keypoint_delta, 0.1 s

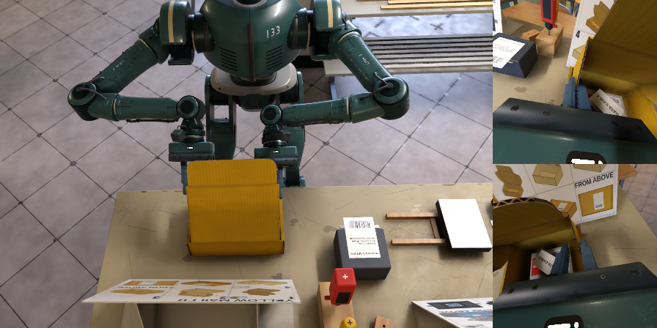R -178 938 623, -1 58 -81, -100 1 2, 22. L 40 960 619, 2 40 -92, -100 -1 -2, 2. Base. Camera 1090, -3 80 60, 100 4 0

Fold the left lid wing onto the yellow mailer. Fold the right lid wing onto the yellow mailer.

R499473505503524520503523518 L500502500505497499496496499 B500500500
